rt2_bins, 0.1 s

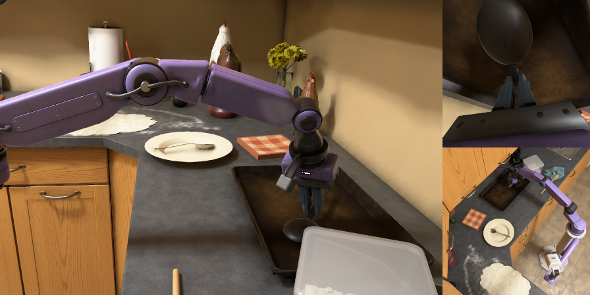R 721 -31 47, 26 23 -94, -81 58 -8, 13. Camera 420 -720 430, 15 93 -34, 99 -14 4

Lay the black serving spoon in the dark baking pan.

0 128 128 123 128 128 128 254
